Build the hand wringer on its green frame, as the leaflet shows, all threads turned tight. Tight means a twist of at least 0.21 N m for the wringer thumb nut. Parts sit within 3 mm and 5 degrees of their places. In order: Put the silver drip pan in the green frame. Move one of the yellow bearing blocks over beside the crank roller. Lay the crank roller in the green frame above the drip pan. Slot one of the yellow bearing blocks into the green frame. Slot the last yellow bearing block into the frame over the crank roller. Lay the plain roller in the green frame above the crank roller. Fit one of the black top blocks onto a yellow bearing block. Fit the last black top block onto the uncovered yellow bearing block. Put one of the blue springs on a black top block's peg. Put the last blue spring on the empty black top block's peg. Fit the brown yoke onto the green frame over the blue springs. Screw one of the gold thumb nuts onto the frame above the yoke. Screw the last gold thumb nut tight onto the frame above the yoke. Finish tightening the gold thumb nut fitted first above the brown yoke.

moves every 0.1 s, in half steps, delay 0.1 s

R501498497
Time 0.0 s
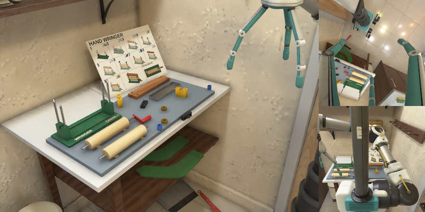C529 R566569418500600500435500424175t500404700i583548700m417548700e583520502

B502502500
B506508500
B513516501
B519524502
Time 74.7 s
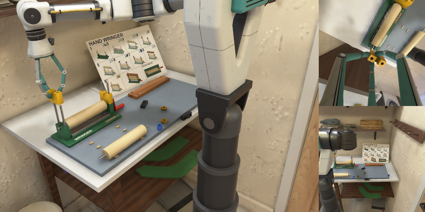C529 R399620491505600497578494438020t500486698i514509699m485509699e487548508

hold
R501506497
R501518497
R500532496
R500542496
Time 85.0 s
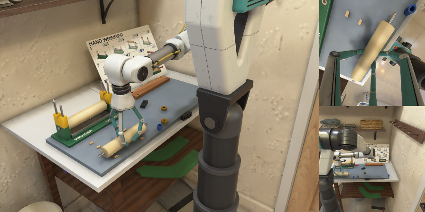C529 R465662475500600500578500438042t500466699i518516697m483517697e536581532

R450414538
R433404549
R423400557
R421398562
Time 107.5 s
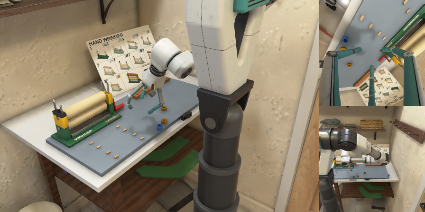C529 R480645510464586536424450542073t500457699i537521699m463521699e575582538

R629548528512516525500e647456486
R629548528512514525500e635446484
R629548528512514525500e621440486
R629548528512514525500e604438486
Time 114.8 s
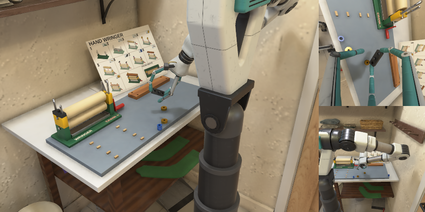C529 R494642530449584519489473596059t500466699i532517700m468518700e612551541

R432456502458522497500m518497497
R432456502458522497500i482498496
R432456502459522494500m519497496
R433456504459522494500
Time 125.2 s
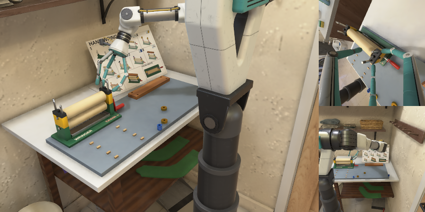C529 R439633533462578450548563561068t500458699i532523699m468525699e555561549

R504424500t500501500i500496500m499495500
R505426496502498499500t500506500i496494500m504493500
R511432489504498499500t500512500i491492500m509492500
R527450481510494498500t500512500i491493500m510493500
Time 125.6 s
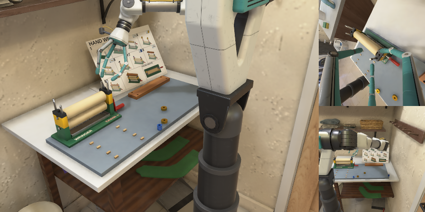C529 R440622534462578450548563561062t500460699i530519699m469519699e557557551

R540468472516492496500t500511500i497497500m504497500
R561492457521486494500t500504500i497498500m504497500e544478509
R578514446529482491500t500504500e552480508
R588536440532480490500t500503499i494497499m506497499
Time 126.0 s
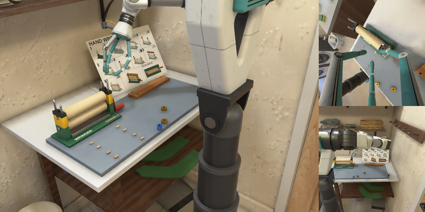C529 R448616530466583456546555569038t500474699i522512699m479512699e563553552

R594558438534478489500t500500501i500501500m500500501
R593572436534478487500t500501500i498499500m502499500
R593580436531478486500t500500501i501501501m498501501
R591582437531478486500t500501500
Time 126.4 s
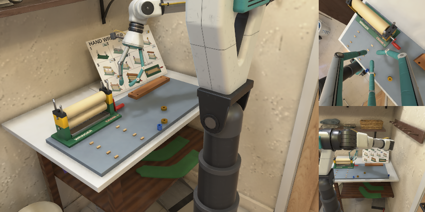C529 R462625522475592468541539582034t500476700i520512699m481511700e571552552

R592584439530476484500
R592584439530476484500
R591584437530476482500e508532488
R590584438528478483500
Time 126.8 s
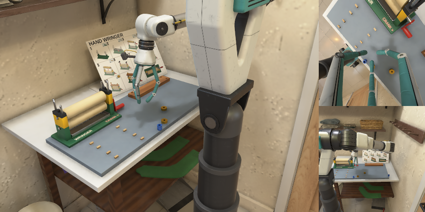C529 R478640514487598483531521593034t500476700i520512700m480512700e575557551

R583580442526478484500
R566570455520482486500
R544556470513488491500
R523538482
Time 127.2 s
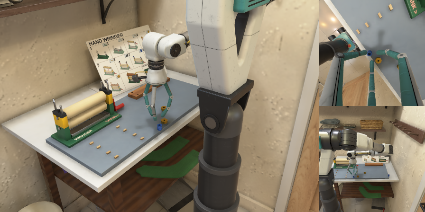C529 R494655505498600498520503598034t500476700i520512700m480512700e574564548

hold
hold
hold
hold
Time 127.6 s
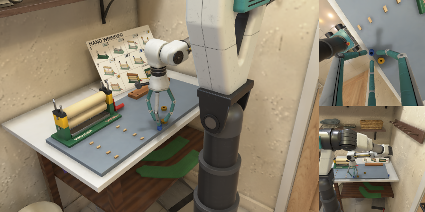C529 R496659504500600499518501598034t500476700i520512700m480512700e574567547

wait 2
R498510494502500499500
R495522493
R497530493
R499530496502500499500
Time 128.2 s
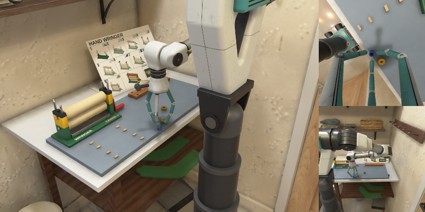C529 R496662503500600500518500598034t500476700i520512700m480512700e574568546

R501520497
hold
hold
hold
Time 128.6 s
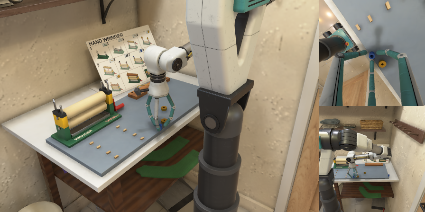C529 R496665503500600500518499598034t500476700i520512700m480512700e573570545

Rt500503500i498498500m503498500
Rt500509500i493496500m508495500
Rt500512500i490494500m511494500
Rt500504499i495497499m505497498
Rt500507498i490494497m510494496
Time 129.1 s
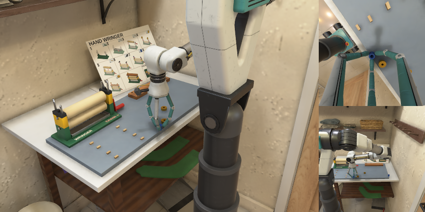C529 R496665503500600500518499598018t500485700i514508700m487508700e573570545

Rt500511496i486492494m515491494
Rm514492495
Rm513493495
hold
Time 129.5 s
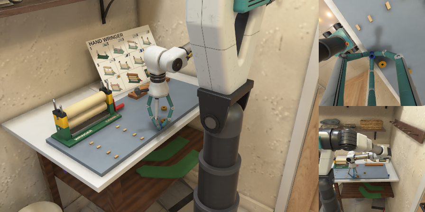C529 R496665503500600500518499598014t500487699i513507699m489506699e573570545

hold
R497484497e498486507
R492470497
R478456493500502500500
R462452491500506500500
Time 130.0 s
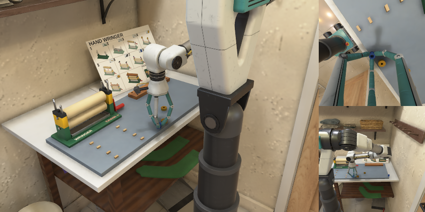C529 R495662503500600501518499598014t500487699i513507699m489506699e572569546

R437448488500510500500
R416448483500514500500
R398444481500516500500
R387444479500516500500e398496490
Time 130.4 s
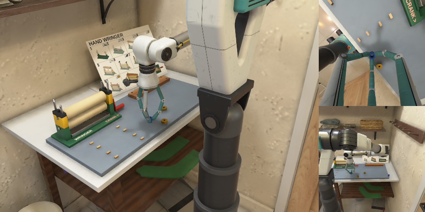C529 R484654502500600500524500597014t500487699i513507699m489506699e564568546

R382440477500518500500e392490488
R380440478500518500500
R382438477500518500500
R382438477500518500500
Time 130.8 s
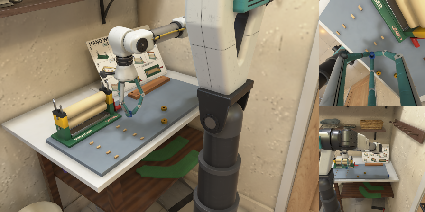C529 R465645498501600500534500594014t500487699i513507699m489506699e546567544

R382440477501518502500
R380440478501518502500
R380440478501518502500e399470460
R380438478501518502500
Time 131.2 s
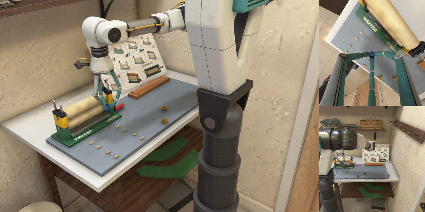C529 R444635495500600500544500590014t500487699i513507699m489506699e527565538

R382438477501518502500
R382440477501518502500i486492494
R382440477500518500500
R384442478501518502500
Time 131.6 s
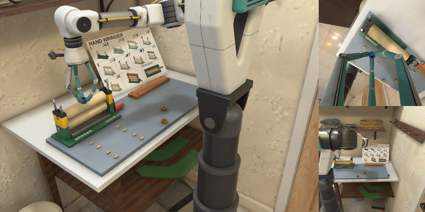C529 R427627492500600500552500586014t500487699i513507699m489506699e510559529

R398448479501516502500
R414458484501514502500
R440474489501510502500
R463490493501506502500
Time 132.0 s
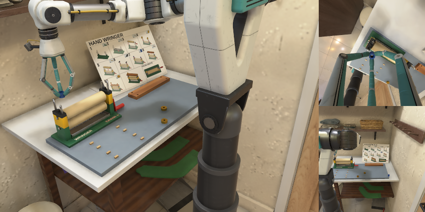C529 R407617489500600500560500580014t500487699i512507699m489506699e496553518

R483500494
hold
hold
hold
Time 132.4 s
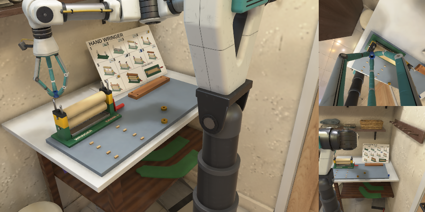C529 R404617488500600500562500579014t500487699i512507699m489506699e492551514

R499498498
Rm512494496
hold
hold
R500510494501500502500e500500500
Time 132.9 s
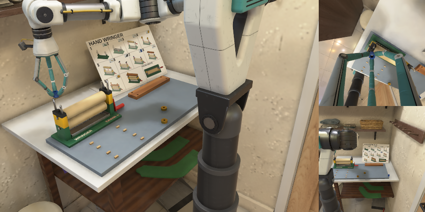C529 R403617489500600500562500579014t500487699i512507699m488506699e492551514

R499524492503500503500
R500536494
R500540496
R500542496501500502500
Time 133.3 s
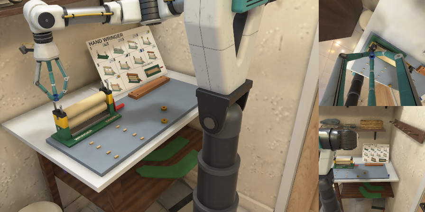C529 R403621488499600501562500579014t500487699i512507699m488506699e492552514

R500542496
R501542497
R501540497
R501534497
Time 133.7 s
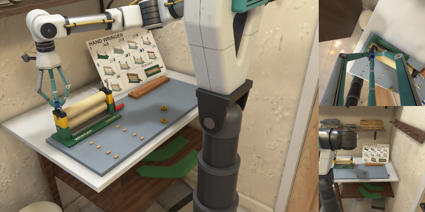C529 R403629488498600501562501579014t500487699i512507699m489507699e493556513

R500526496
hold
R501506497
hold
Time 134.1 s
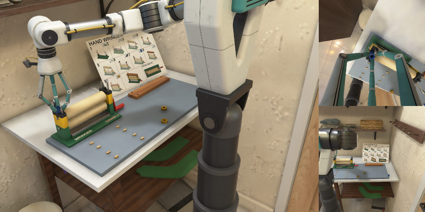C529 R403633488498600501562500579014t500487699i512507699m489507699e493559512

R501500497
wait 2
Rt500505499i493495498m506496498
Rt500499500i500500501m500500501
Ri501501500m499501500
Rt500499500m499501500
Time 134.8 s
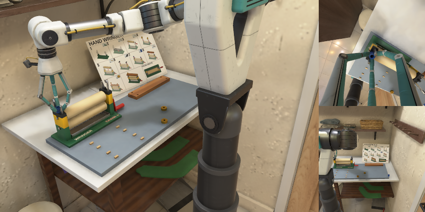C529 R403633488498600501562501579017t500485699i513508700m488508700e494559512

Rt500498500i501501499m498501499
Rt500497500i502501500m497501500
Ri503501500m497501500
Ri502501500
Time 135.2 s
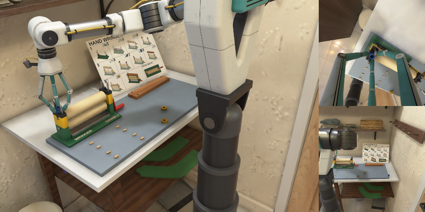C529 R403633488498600501562501579021t500483699i515509699m486509699e494559512

Ri501500500m499500500
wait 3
Re500528483
Re503550469
Re503562458
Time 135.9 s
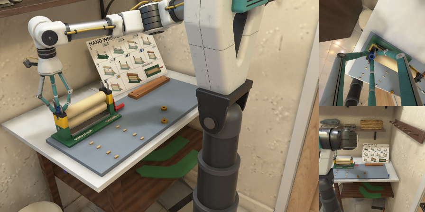C529 R403633488498600501562501579024t500482699i516510699m484510700e494560511

R500498496e503560452
Re500556451
hold
hold
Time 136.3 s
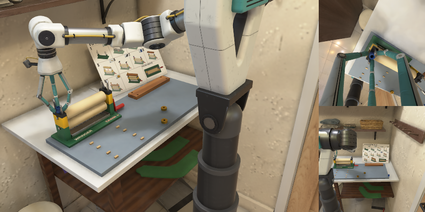C529 R403633488498600501562501579024t500482699i516510699m485510700e495570504

Rm500499500
hold
hold
R501480497
R501460497
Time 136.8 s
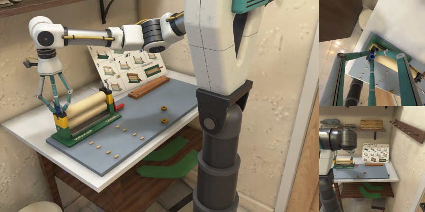C529 R403633488498600501562501579024t500482699i516510699m485510700e495573502

R501438497
R504430499t500498500i502501500m497501500
R510434503502496499500t500497500
R516448509502492499500
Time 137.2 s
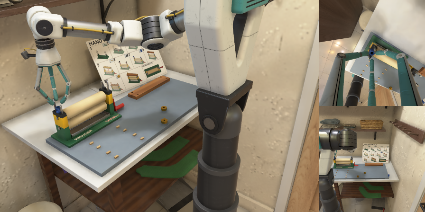C529 R403624488497600501562501579026t500481699i517510699m483510700e494570503

R531468518502482499500
R546488530499474498500t500499500
R563502540499466498500
R577508550499458498500e567510575
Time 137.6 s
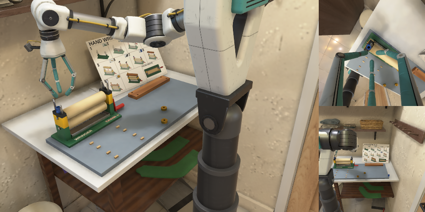C529 R409619492498600501553500585030t500479699i518511699m482511700e496570508

R583512554502454499500e577490595
R588514556501452497500e583470603
R588514556501452497500e583462599
R588512556499452498500e585458592
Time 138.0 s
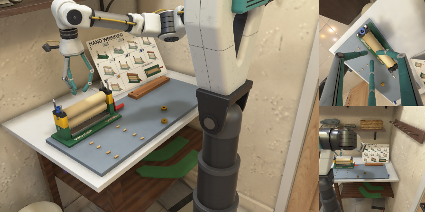C529 R422621502498600502529499596030t500478699i518511699m482511700e509570522

R587512554499450498500e586468578
R587512554499450498500e587480565
R587514554499450498500e589488554
R588514556501452497500
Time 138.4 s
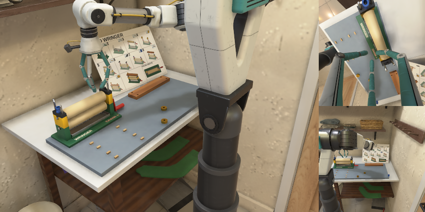C529 R437624511498600501500499600030t500478699i518511699m482511700e523564537

R586514557501452497500
R586516557501452497500
R585518555499452498500
R585520555499452498500
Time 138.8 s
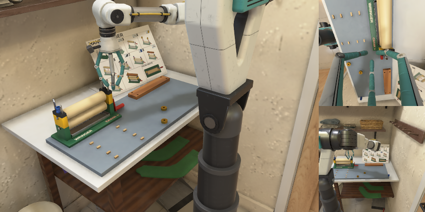C529 R450626520498600501476498597030t500478699i518511699m482511700e539563544

R588522556499452498500
R586524557502450499500
R586524557502450499500
R585526555501450497500
